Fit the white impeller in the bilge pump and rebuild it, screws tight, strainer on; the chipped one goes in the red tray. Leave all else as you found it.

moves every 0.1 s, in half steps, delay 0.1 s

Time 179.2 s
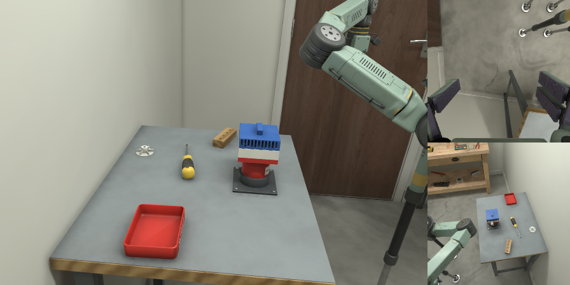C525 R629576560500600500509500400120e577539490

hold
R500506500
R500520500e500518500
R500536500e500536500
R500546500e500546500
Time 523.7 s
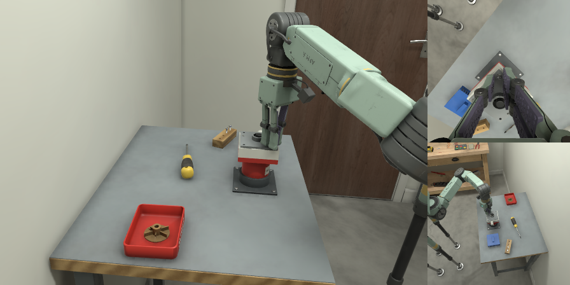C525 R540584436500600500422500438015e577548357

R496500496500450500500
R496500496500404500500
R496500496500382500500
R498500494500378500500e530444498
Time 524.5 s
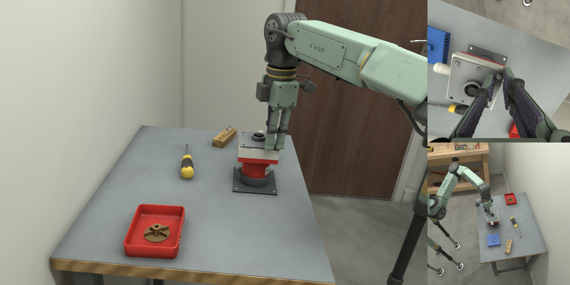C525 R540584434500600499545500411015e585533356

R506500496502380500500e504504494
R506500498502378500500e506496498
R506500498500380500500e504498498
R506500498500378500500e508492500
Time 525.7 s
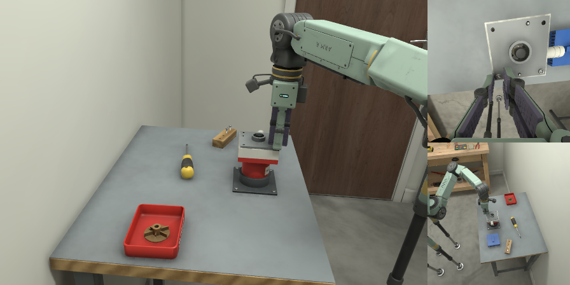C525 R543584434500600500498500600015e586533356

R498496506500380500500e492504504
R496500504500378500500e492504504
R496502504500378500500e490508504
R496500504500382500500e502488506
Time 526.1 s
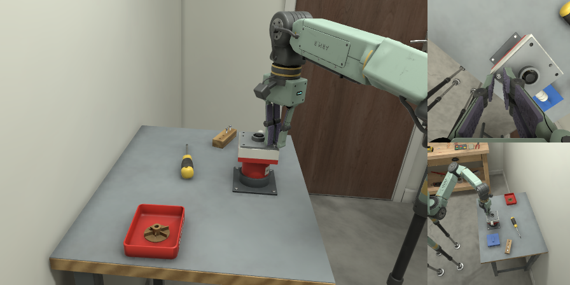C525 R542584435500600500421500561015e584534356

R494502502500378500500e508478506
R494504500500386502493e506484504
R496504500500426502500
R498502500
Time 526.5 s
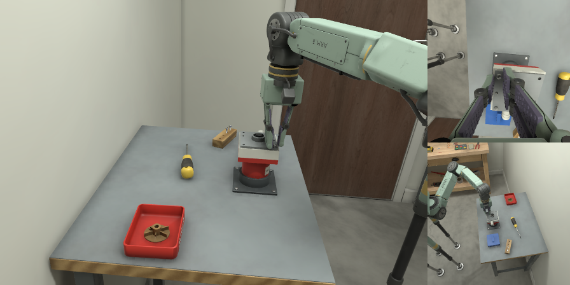C525 R541584436500600500400500490015e585530357

hold
R500500500500500498497
hold
hold
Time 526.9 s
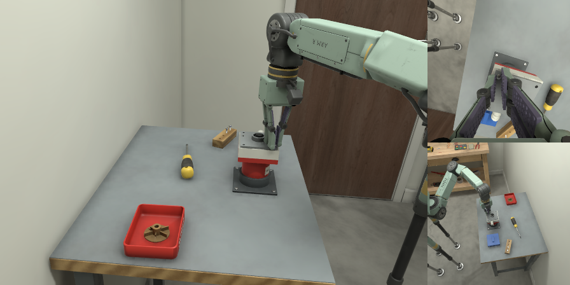C525 R541584436500600500402500478008e585530358

R502500500500550500500
R506500500500600500500e478552490
R506500498500618500500
R506500498500622500500
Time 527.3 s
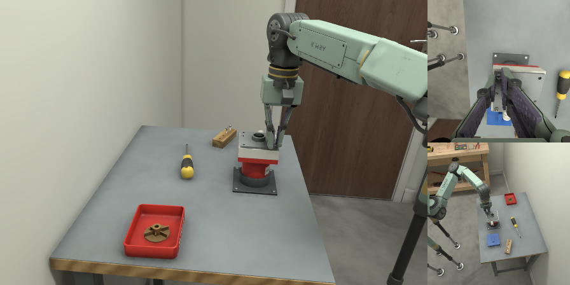C525 R542584436500600500403500525008e582538356

R504500496500622498500e490526496
R502500496500620498500e498508498
R502500494500622500500e504502496
R500500494500622500500e506498496
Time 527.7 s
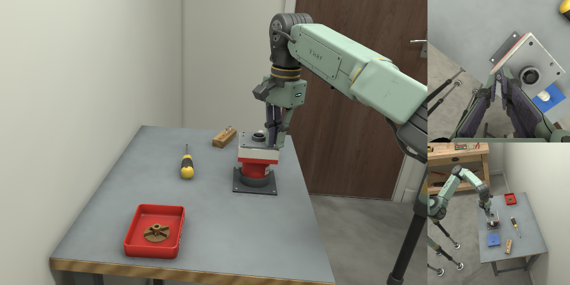C525 R543584435500600500448500586008e580542355

R498500494500622500500e500506498
R498500494500620500500e502502498
R496500496500622500500e500502500
R496500496498622500500e500498500
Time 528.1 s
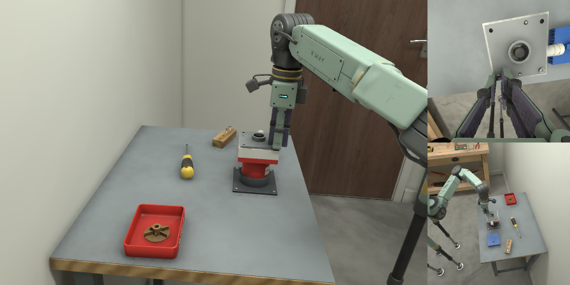C525 R543584434500600500535500594008e581543354

R494500498498622500500e500498500
R494500498500622500500e500498502
R494500500500622500500e502490504
R494500502500622500500e498494504
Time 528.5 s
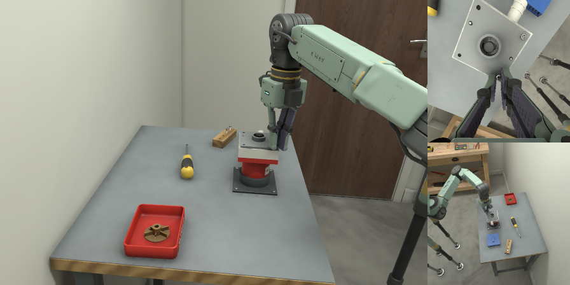C525 R542584433500600500598500521008e582542354

R494500504500622500500e496498504
R494500504500620500500e496496506
R496502506500620500500e494500506
R496502506500620500500e496496506
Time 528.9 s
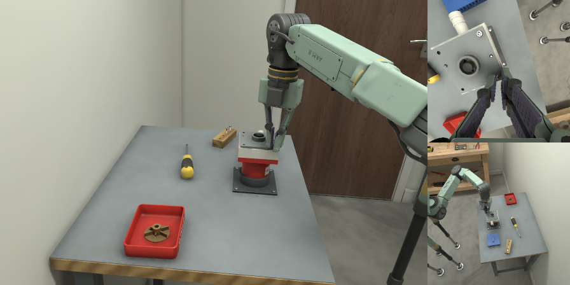C525 R540584433500600500577500437008e581542355

R498502508500624498500e490508506
R500502508500622500500e494502504
R500502508500620500500e494504504
R502502506500620500500e498498504
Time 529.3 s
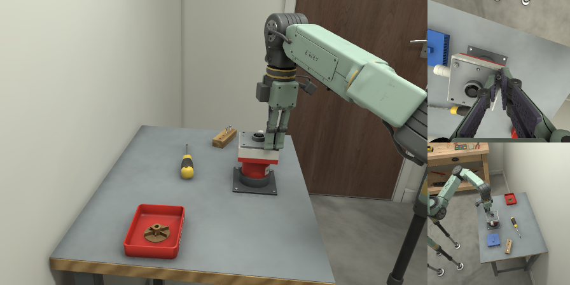C525 R540584434500600500509500400008e580542356

R504502506500622498500e492512502
R504502506500616498507
R504502504500572500500
R502502502500528500500
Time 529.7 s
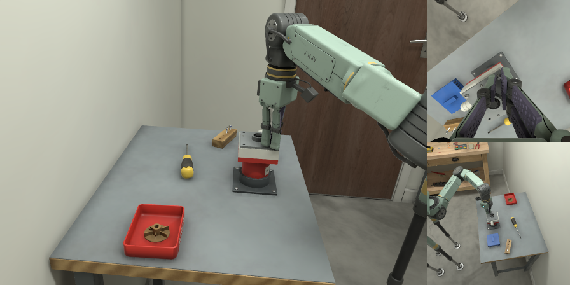C525 R540584436500600500425500434009e577547356

hold
R498502500500492500500
R498500498500450500500
R496500496500404500500
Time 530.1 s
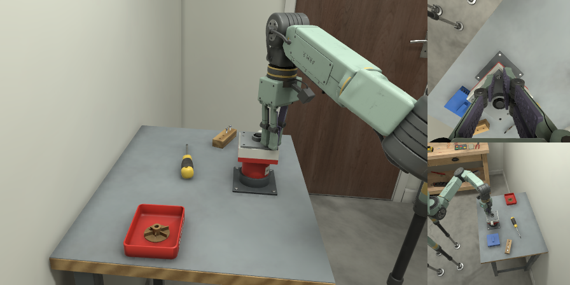C525 R540584436500600500422500437015e577547357

R496500494500382500500e528446498
R498500494500380500500
R498500492500380500500
R500500494500380500500e516480496
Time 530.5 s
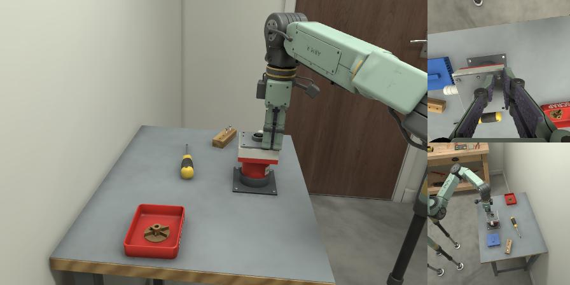C525 R540584434500600499501499400015e584534356

R502500494500378502500e508498494
R504500494500378502500e508498494
R504500496500380500500e506498496
R506500498502378500500e510492498
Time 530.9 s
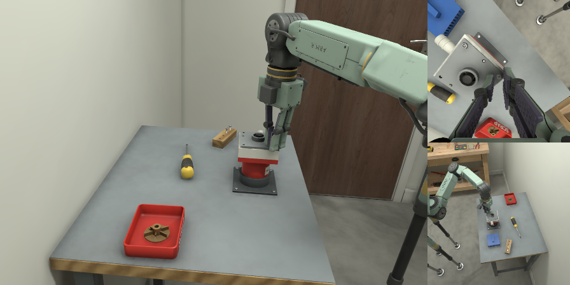C525 R540584433500600499579500439015e585533356

R506500498500380500500e506498496
R506500498500380500500e500506496
R506500502500378502500e504498498
R506500502500378502500e502498500
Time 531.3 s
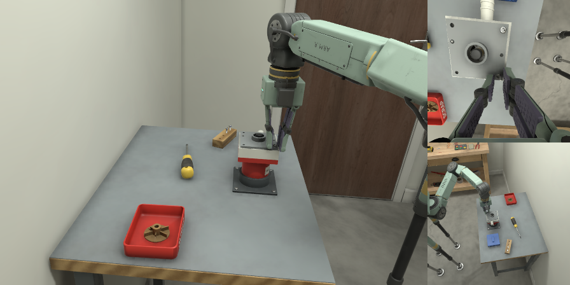C525 R541584433500600500599500512015e586533355

R506500504500378500500e498502500
R504500504500378500500e498498502
R504500506500380500500e496502502
R502500506500380500500e498496504
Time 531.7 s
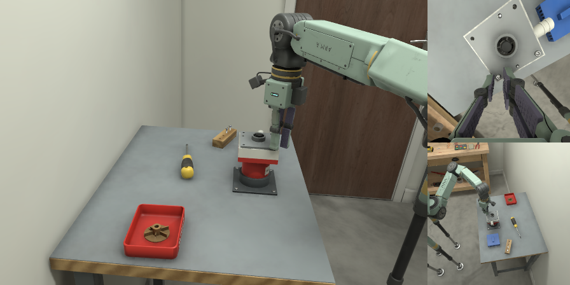C525 R542584433500600500552500585015e586533355

R500498506500378500500e496498504
R500496506500378502500e492504504
R498496506500376502500e490512502
R496500506500376500500e492504504
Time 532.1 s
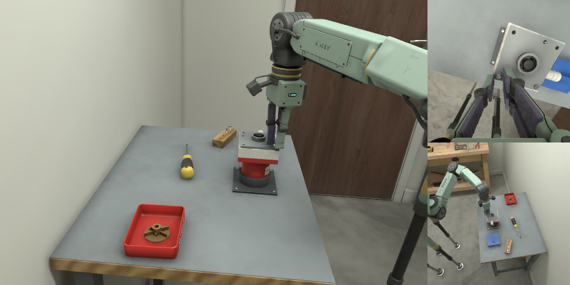C525 R543584435500600500456500590015e585533356

R494500506500378500500e494500504
R494500504500382500500e502488504
R494502502500380500500e502490504
R494504500500388502492
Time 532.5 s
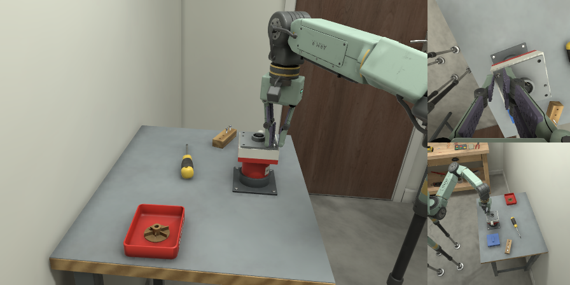C525 R542584436500600500405500532015e584532357

R496504500500428502500e510482504
R498502500500472500500
hold
hold
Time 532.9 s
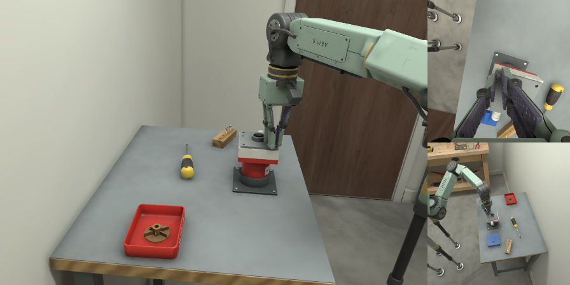C525 R541584436500600500402500478009e585529358

hold
R504500500500550500497
R506500500500600500500
R506500498500618500500
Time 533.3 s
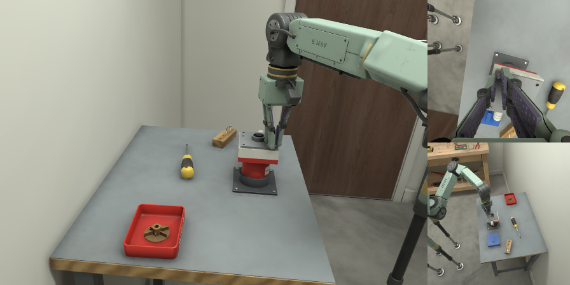C525 R541584436500600500400500503008e583534357

R506500498500622500500e474560492
R504500496500624498500e486538492
R504500494500620498500e496518496
R502500494500620500500e506502494
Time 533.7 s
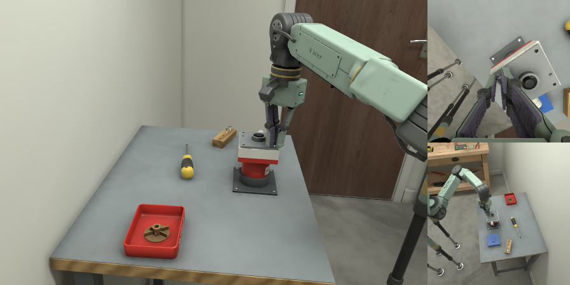C525 R543584435500600500440500580008e580542355

R500500494500620500500e504502496
R500500494500620498500e504500496
R498500494500620498500e504498498
R496500494500622500500e500506498
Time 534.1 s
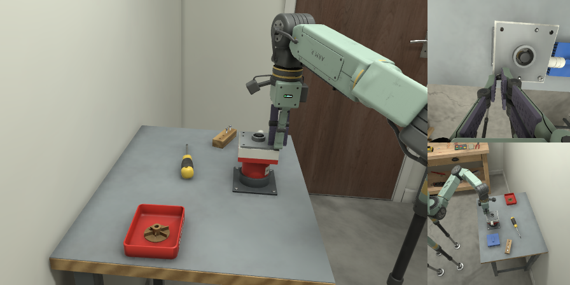C525 R543584434500600500525500597008e581542354

R496500496500620500500e502500498
R494500498500622500500e498504500
R494500498500622500500e500500500
R494500500500620500500e504490502
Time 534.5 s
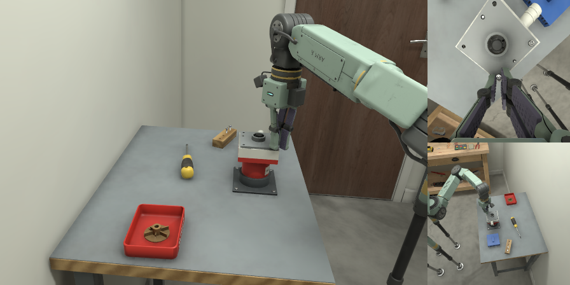C525 R542584433500600500586500551008e581543354

R494500502500622500500e498500502
R494500502500622498500e498496504
R494500504500624498500e496498504
R496502506500622500500e496498504
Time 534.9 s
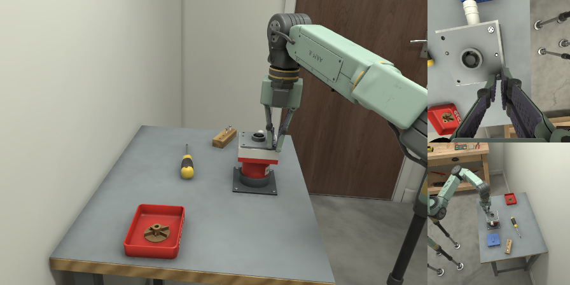C525 R540584433500600500589500455008e581542355

R496502506500622500500e496496504
R498502508500622500500e494502504
R500502508500622498500e494502504
R502502508500620498500e492506504
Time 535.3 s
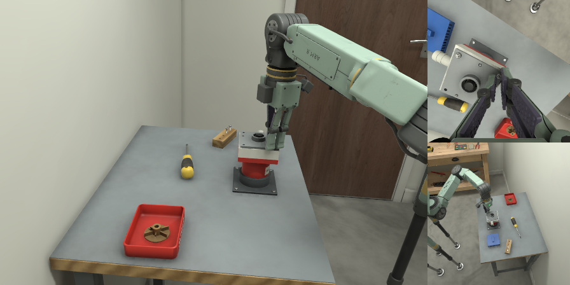C525 R540584434499600500531500405008e580542355

R502502508500624500500e496498504
R504502506500620500500e494508502
R504502506500612498507
R504502504500574498500
